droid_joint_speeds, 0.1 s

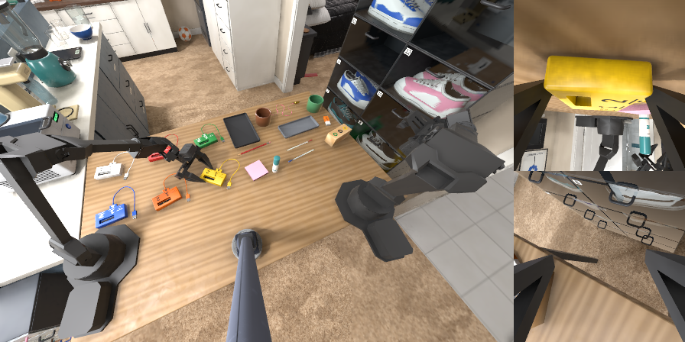R joints -63 -30 141 37 46 153, 263 -671 150, 59 -19 -79, -71 -59 -38, 66. L joints 33 27 110 -117 -60 51, 309 117 20, -39 -67 -63, 87 -50 0, 66. Camera -93 -13 653, 51 -10 -86, -20 -98 0

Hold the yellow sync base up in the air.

[0.00, 0.00, 0.00, 0.00, 0.00, 0.00, 0.00, 0.00, 0.00, 0.00, 0.01, 0.01, 0.00, 0.10]
